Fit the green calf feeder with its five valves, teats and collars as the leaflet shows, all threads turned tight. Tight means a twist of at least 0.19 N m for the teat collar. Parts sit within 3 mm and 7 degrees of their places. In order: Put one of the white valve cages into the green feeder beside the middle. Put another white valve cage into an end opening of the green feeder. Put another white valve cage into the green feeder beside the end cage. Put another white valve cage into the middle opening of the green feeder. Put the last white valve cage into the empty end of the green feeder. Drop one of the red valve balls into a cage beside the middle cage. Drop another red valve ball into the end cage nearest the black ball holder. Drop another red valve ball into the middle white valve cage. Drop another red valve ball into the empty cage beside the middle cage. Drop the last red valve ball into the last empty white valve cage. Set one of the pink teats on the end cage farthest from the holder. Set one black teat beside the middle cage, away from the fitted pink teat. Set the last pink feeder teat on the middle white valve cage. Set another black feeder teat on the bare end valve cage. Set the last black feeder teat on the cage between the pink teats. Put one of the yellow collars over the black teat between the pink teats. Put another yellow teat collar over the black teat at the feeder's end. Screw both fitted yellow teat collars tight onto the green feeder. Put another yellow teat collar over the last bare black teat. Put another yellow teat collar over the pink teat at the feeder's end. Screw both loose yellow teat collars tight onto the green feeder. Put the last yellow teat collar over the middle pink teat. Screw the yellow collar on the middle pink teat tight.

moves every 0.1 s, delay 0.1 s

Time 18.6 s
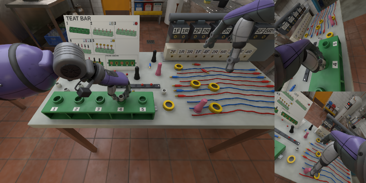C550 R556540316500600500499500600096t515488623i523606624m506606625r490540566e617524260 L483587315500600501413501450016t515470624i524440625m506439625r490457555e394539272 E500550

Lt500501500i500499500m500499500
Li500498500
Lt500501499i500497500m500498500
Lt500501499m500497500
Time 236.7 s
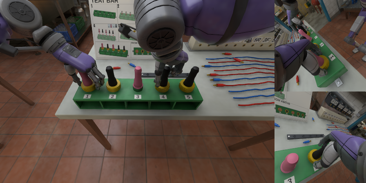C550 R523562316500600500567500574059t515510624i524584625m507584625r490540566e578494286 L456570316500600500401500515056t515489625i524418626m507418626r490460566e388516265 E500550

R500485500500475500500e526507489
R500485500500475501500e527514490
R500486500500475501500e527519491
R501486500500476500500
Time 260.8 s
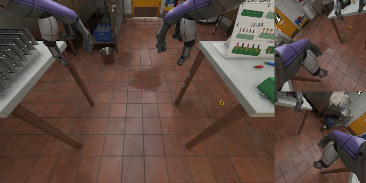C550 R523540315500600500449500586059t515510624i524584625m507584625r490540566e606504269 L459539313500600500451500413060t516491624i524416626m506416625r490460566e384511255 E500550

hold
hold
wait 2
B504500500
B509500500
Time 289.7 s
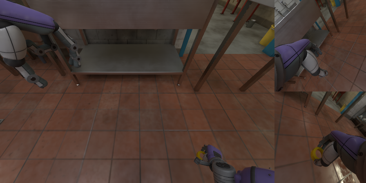C550 R589666277501600500558500581043t515518624i524575625m506576625r490542556e616564224 L459535292500600500451500413060t516491624i524416626m506416625r490460566e385528257 E500550

R491459536500492500500
R490458535500492500500
R488456534500491500500
R488455531500491500500e506482512
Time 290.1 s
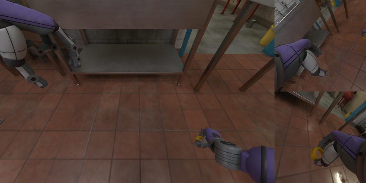C550 R585649292500600500549500587043t515518624i524575625m506576625r490542556e619557229 L459535292500600500451500413060t516491624i524416626m506416625r490460566e385528257 E500550

R487454529500491500500
R486451527500490500500
R484452524500489501500
R484450522500489501500
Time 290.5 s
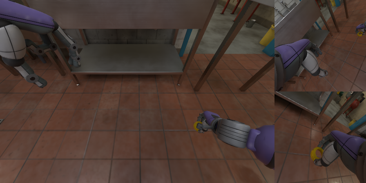C550 R580630304500600500537500593043t515518624i524575625m506576625r490542556e621550233 L459535292500600500451500413060t516491624i524416626m506416625r490460566e385528257 E500550

R483450520500489500500
R482449518500489500500
R482448516500488500500
R482449515500488500500e499487514
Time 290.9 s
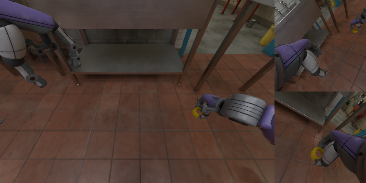C550 R572609312500600500521500598043t515518624i524575625m506576625r490542556e622545237 L459535292500600500451500413060t516491624i524416626m506416625r490460566e385528257 E500550

R481448515500488500500e498489516
R481448516500489501500
R481449515500489501500
R482450513500488500500
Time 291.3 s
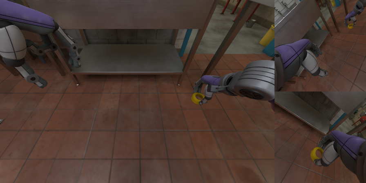C550 R565588318500600500505500600043t515518624i524575625m506576625r490542556e621542243 L459535292500600500451500413060t516491624i524416626m506416625r490460566e385528257 E500550

R480448510500488500500
R478450505500488500500
R475450499500488500500
R473453491500488500500e490486523
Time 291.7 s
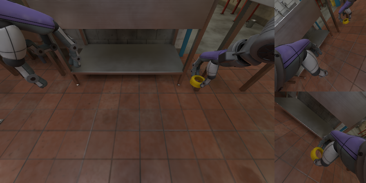C550 R556567322500600500488500599043t515518624i524575625m506576625r490542556e617540253 L459535292500600500451500413060t516491624i524416626m506416625r490460566e385528257 E500550

R471454485500488500500
R470457479500489500500
R469461474500489501500
R471465472500490501500
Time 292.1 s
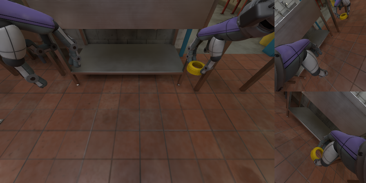C550 R545548317500600500471500596043t515518624i524575625m506576625r490542556e612534263 L459535292500600500451500413060t516491624i524416626m506416625r490460566e385528257 E500550

R473468473500491500500
R479475479499493500500
R485483485499495500500
R493492493t500521495m501490497r499501500
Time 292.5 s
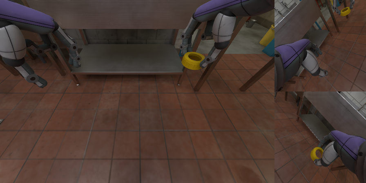C550 R534535306500600501459499591043t515518624i524575625m506576625r490542556e606528271 L459535292500600500451500413060t516491624i524416626m506416625r490460566e385528257 E500550

hold
R499500500
hold
R500500500
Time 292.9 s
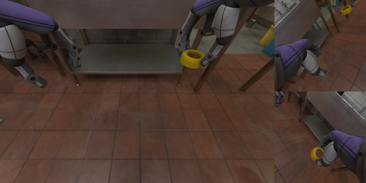C550 R532533304500600500457500591043t514518624i524575625m507576625r489543556e605526272 L459535292500600500451500413060t516491624i524416626m506416625r490460566e385528257 E500550

R500498500 L500498500
R500494500t503521496i498490498e499497500 L500494500e502498502
R500489500e497494501 L500489499e503495503
R500484500e497490500 L500484499e503490502
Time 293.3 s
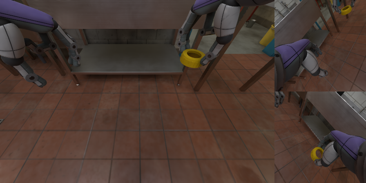C550 R532532304500600500457500591043t514518624i524575625m507576625r489543556e604526273 L458535292500600500451499413060t516491624i524416626m506416625r490460566e385528258 E500550

R500480499e496486500 L500480499e504486502
R500475499e496482499 L500475500e504481501
R500471499e495479499 L500472499e505479501
R500469500501500500500e495476498 L500469499501500500500e505476501
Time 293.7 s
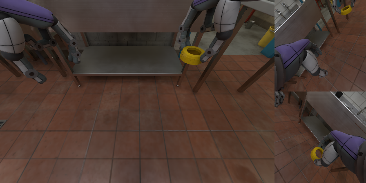C550 R532531306500600500457500591043t515518624i524575625m507576625r489543556e603527274 L459533294500600500451500413060t516491624i524416626m506416625r490460566e387529261 E500550

R500473500e497477497 L500473499e504477499
R500479500e498481496 L501479500e502480497
R500481500e498482496 L500481500e502482496
R500479500e498481495 L500480500e502480495
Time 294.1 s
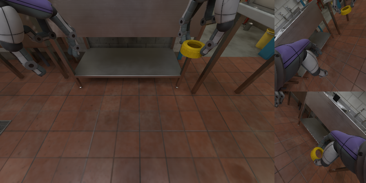C550 R532529308500600501457499590043t515518624i524575625m507576625r489543556e601527276 L459531296500600500451500413060t516491624i524416626m506416625r490460566e388529263 E500550

R500478499e498479494 L500478500e502479495
R500477499e499478494 L500477500e502478495
R500478500e499478494 L500477500e502478495
R500479500e499479494 L500479500e501479494
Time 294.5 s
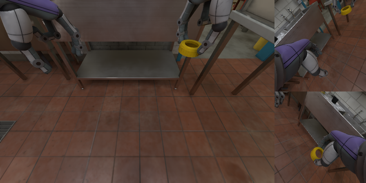C550 R532530311500600501457499590043t515518624i524575625m507576625r489543556e600529277 L459533300500600500451500413060t516491624i524416626m506416625r490460566e389531265 E500550

R500478500e498479494 L500478500e501478494
R500477500e498478494 L500478500e502478495
R500478501e499478494 L500478500e501478495
R500480501e499480494 L500480500e501479495
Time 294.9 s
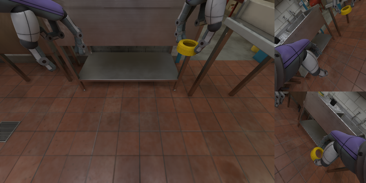C550 R532531315500600501457499590043t515518624i524575625m507576625r489543556e599531279 L458534303500600500451500413060t516491624i524416626m506416625r490460566e390532266 E500550

R500480500e498481495 L500480500e502480495
R500478500e498479495 L500478500e502479495
R500478500e499478495 L500478501e502478495
R500478500e498478495 L500478501e502478496
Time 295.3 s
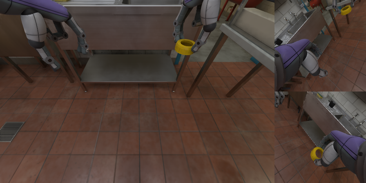C550 R532533318500600501457499590043t515518624i524575625m507576625r489543556e599532280 L458535306500600500451500413060t516491624i524416626m506416625r490460566e391534267 E500550

R500479501e498479496 L500479500e502479497
R500480501e498481497 L500479500e502480497
R500481500e497482497 L500481500e502482498
R500481500e498482497 L500482501e502482498
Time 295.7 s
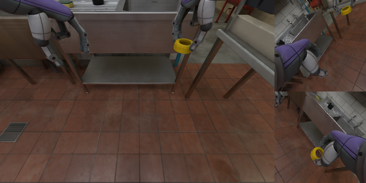C550 R532533321500600501457499590043t515518624i524575625m507576625r489543556e598533281 L458536310500600500451500413060t516491624i524416626m506416625r490460566e391535269 E500550

R500482501e498483497 L500482501e502483498
R500483501e497484498 L500483500e502483498
R500484500e497485498 L500484500e502484498
R500487500e498488497 L500487500499500500500e502487498
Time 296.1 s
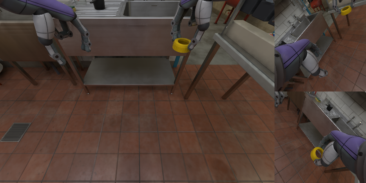C550 R532534324500600501457499590043t515518624i524575625m507576625r489543556e597534282 L458537312500600500451500413060t516491624i524416626m506416625r490460566e392536270 E500550

R500491501499500500500t503521496m499489498e498492498 L500491501e502491498
Re499497499 L500496501
hold
hold
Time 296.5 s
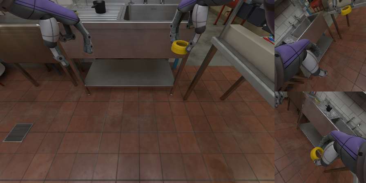C550 R532537326500600500457500590043t516518624i524575625m506575626r489543556e596537283 L458539314500600500451499413060t516491624i524416626m506416625r490460566e393538271 E500550

hold
hold
R512503498500506500500e513495490
R525508496500512500500e524493480
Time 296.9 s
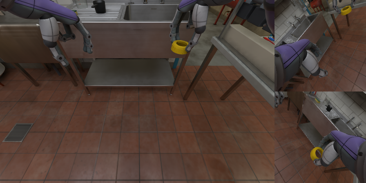C550 R532536325500600500458500591043t516518624i524575625m506575626r489543556e596537283 L458539314500600500451499413060t516491624i524416626m506416625r490460566e393538271 E500550

R540513494500520500500e535491468
R549517493500524500500t500521496i499490499e535495463
R554518492500526500500e533500460
R554519491500526500500e527503461
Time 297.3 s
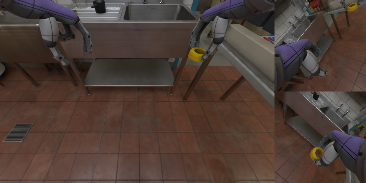C550 R550542323500600500486500599043t516518624i524575626m506575626r489543556e608534271 L458539314500600500451500413060t516491624i524416626m506416625r490460566e393538271 E500550

R555518491500526500500e525499458
R555519489500526499500
R554519488500525499500
R552519487500523499500
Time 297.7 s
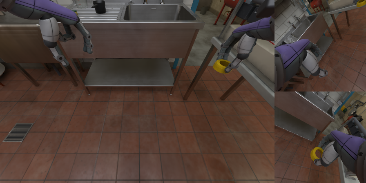C550 R572551319500600500523500597043t516518624i524575626m506576626r489543556e619534254 L458539314500600500451500413060t516491624i524416626m506416625r490460566e393538271 E500550

R551518486500522500500
R551518484500521500500
R549518484500519500500
R546517484500518500500
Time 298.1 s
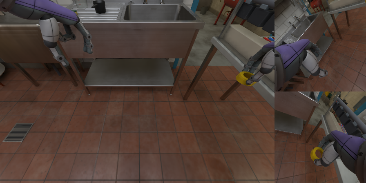C550 R593558313500600501551500586043t516518624i524575626m506576626r489543556e625529236 L458539314500600500451500413060t516491624i524416626m506416625r490460566e393538271 E500550

R546517482499517499500
R543517482500516499500
R542516482500515500500
R542516481500514500500
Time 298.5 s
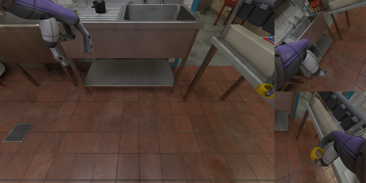C550 R611566306500600500570500571043t516518624i524575626m506576626r489543556e626521221 L458539314500600500451500413060t516491624i524416626m506416625r490460566e393538270 E500550

R542516481500514500500t500521495m500490496e496488480
R542516482500514499500
R542515483500513500500
R542514485500512500500
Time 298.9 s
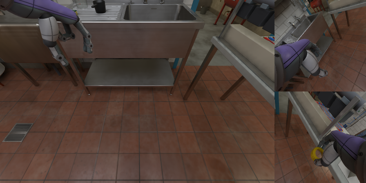C550 R629572299500600500583500556043t515518624i524575626m506576625r489543556e625514212 L458539314500600500451500413060t516491624i524416626m506416625r490460566e393538271 E500550

R541512489500509500500
R541510492500507499500
R537507496
R534505499500502499500
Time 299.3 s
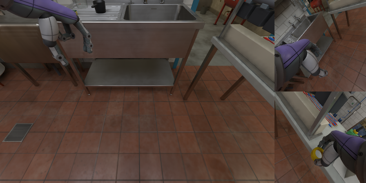C550 R646577295500600500589500545043t515518624i524575626m506576625r489543556e624512209 L458539314500600500451500413060t516491624i524416626m506416625r490460566e393538271 E500550

R530503501
R529503501
R528503501
R529504501500500500500
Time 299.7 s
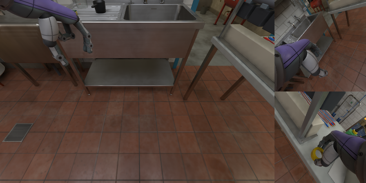C550 R658578295500600500590500545043t515518624i524575626m506576625r489543556e625513210 L458539314500600500451500413060t516491624i524416626m506416625r490460566e393538271 E500550

R529504501
R527505501
R522509502
R516514501
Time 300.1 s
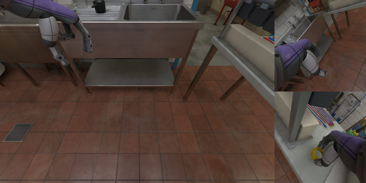C550 R670580296500600500590500545043t515518624i524575626m506576625r489543556e625515213 L458539314500600500451500413060t516491624i524416626m506416625r490460566e393538271 E500550

R508516500
R503514500
R500508500
hold
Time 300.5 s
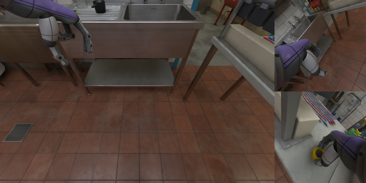C550 R673586296500600500590500545043t515518624i524575626m506576625r489543556e626517216 L458539314500600500451500413060t516491624i524416626m506416625r490460566e393538271 E500550

R500500500
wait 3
Rt501511498i500495499m500495499
Rt499500500i500499500m500499500
Rt500499500i500501500m500501500
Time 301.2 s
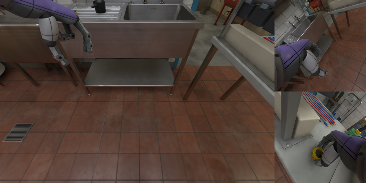C550 R673586296500600500590500545044t515517624i524575626m506576625r489543556e626518216 L458539314500600500451500413060t516491624i524416626m506416625r490460566e393538271 E500550

Rt500499500i500502500m500502500
Rt500499500i500503500m500502500
Rt500498500i500503500m500503500
Rt500494500i500507500m500506500r500498504
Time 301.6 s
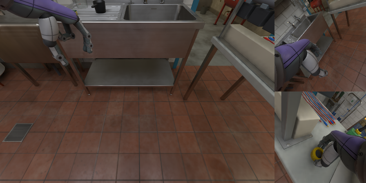C550 R673586296500600500590500545048t514515624i524578626m506579625r489543556e626518216 L458539314500600500451500413060t516491624i524416626m506416625r490460566e393538271 E500550

R500498500t501495500m500505500r500499505
R498489500r501499505
R492480500r501499505e499497492
R475481499i500500499r500499505 L500500500
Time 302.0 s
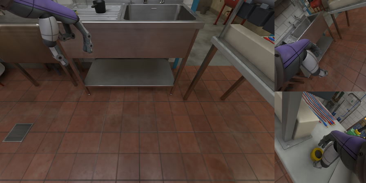C550 R672584296500600500590500545059t515510624i524584626m507584625r490541561e626517216 L458539314500600500451500413060t516491624i524416626m506416625r490460566e393538271 E500550

R458486498r500499504
R446491498
R443492498
R444491500500497500500
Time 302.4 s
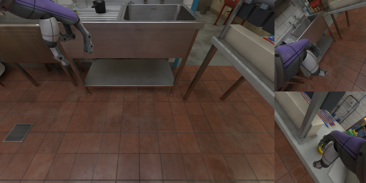C550 R655578295501600500590499545059t515510624i524584625m507584625r490540566e625514211 L458539314500600500451499413060t516491624i524416626m506416625r490460566e393538271 E500550

R445487504500494501500
R446483509499490501500
R447480514499486501500e502507508
R448478518500483501500e504513510
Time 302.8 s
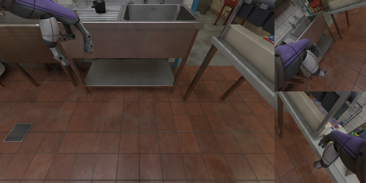C550 R633572297501600500585499553059t515510624i524584625m506584625r490540566e624512209 L458539314500600500451500413060t516491624i524416626m506416625r490460566e393538271 E500550

R450476520500481501500e504514517
R451475520500481501500
R450477519499480500500
R450477518500480500500
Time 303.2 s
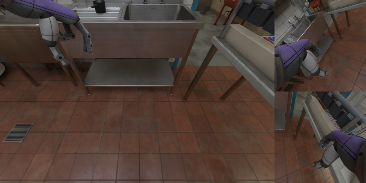C550 R612562305500600500568500574059t515510624i524584625m506584625r490540566e626517215 L458539314500600500451500413060t516491624i524416626m506416625r490460566e393538271 E500550

R450477517500480501500
R449477515500479501500
R449478513500478500500
R447478511500477500500e491519547
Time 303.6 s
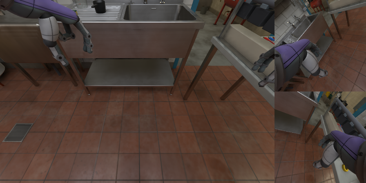C550 R591553311500600500543500590059t515510624i524584625m506584625r490540566e626526230 L458539314500600500451500413060t516491624i524416626m506416625r490460566e393538271 E500550

R446479510500477501500
R446479508500477501500
R445481506500476500500
R445481504500475500500
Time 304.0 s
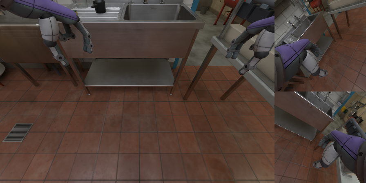C550 R569544315500600500512499599059t515510624i524584625m506584625r490540566e621533250 L458539314500600500451500413060t516491624i524416626m506416625r490460566e393538271 E500550

R446482503499476500500e479492539
R447483501499476501500e478488535
R450484500500477501500e477490532
R461488499500482501500
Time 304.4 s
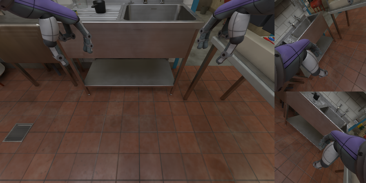C550 R547536315501600500477500597059t515510624i524584625m506584625r490540566e612531267 L458539314500600500451499413060t516491624i524416626m506416625r490460566e393538271 E500550

R473491500500487500500
R487496500500493500500
R496499500
hold
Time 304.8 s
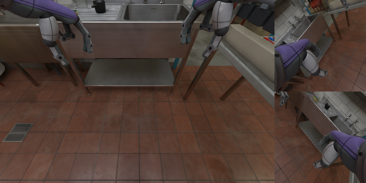C550 R537533315501600500462500592059t515510624i524584625m506584625r490540566e605529276 L458539314500600500451500413060t516491624i524416626m506416625r490460566e393538271 E500550

hold
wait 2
B499500501
B496500504
B491500508
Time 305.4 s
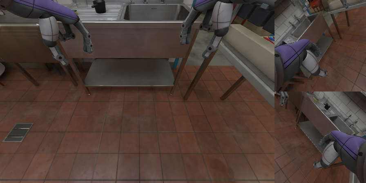C550 R537534315500600500462500592059t515510624i524584625m506584625r490540566e605530275 L458539314500600500451499413060t516491624i524416626m506416625r490460566e393538271 E500550

B485500513
B480500518
B475500523
B471500527
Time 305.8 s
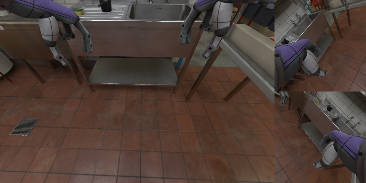C550 R537534315500600500462500592059t515510624i524584625m506584625r490540566e605530276 L458539314500600499451499413060t516491624i524416626m506416625r490460566e394538273 E500550

B467500530
B461500535
B457499539
B453499542
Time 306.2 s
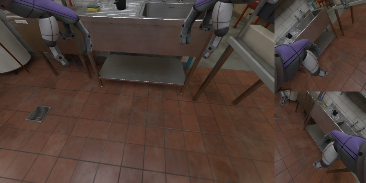C550 R537534315500600500462500592059t515510624i524584625m506584625r490540566e606530276 L458539314500600500451500413060t516491624i524416626m506416625r490460566e394538274 E500550

B449499546
B445499551
B441498554
B437498557
